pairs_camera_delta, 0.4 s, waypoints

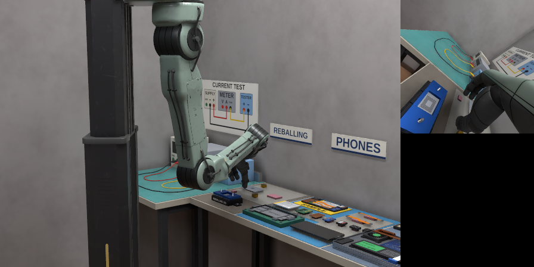R 152 180 2134, 12 90 42, -45 -33 83, 54, tips 20 19 149, 31 92 150, 8 93 150, -14 48 80. Base. Camera 578, -1 -99 -16

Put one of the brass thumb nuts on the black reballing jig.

position x=+40 y=-6 z=+49 rotation rx=+2.0 ry=+4.0 rz=+0.3 grip=-22 thumb thumb_x=+0 thumb_y=+11 thumb_z=+0 index index_x=+0 index_y=-11 index_z=+0 middle middle_x=+0 middle_y=-11 middle_z=+0 ring ring_x=+0 ring_y=+0 ring_z=-1 | base forward=+0 left=+0 turn_left=+0.0
